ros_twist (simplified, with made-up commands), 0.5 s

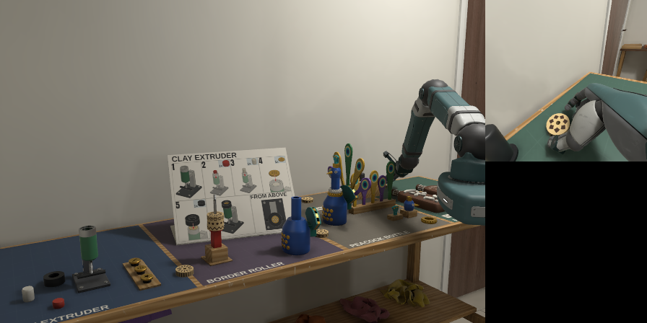R 251 -697 827, 60 -36 -71, -51 -86 0, 40, tips 15 9 125, 15 84 126, 6 44 74. Base. Camera 431 1407 1328, 22 -96 -19, -98 -22 -2

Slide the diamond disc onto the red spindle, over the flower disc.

twist: {linear: {x: 0.013, y: -0.007, z: -0.019}, angular: {x: 0.00, y: 0.00, z: 0.01}}
gripper: {position: 0.040}
thumb: {thumb_x: 0.000, thumb_y: -0.009, thumb_z: 0.000}
index: {index_x: 0.000, index_y: 0.010, index_z: 0.000}
middle: {middle_x: 0.000, middle_y: 0.000, middle_z: 0.003}
cmd_vel: {linear: {x: 0.000, y: 0.000}, angular: {z: 0.000}}
